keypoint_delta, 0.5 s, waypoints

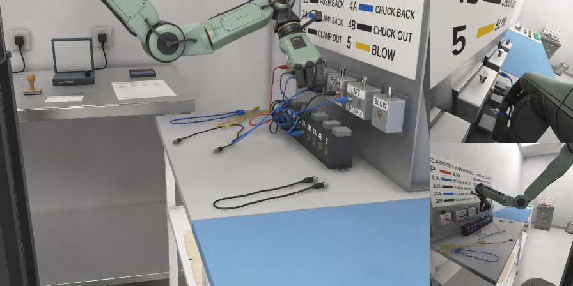R 266 319 1376, 22 97 8, 15 5 -99, 0, tips 22 44 128, 25 67 130, 8 54 75, -14 52 67. Base. Camera 477, 0 32 95, 100 1 0

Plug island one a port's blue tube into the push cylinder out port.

R504503502500499504502499495t502509496i501491495m500501499r500500499 B500500500
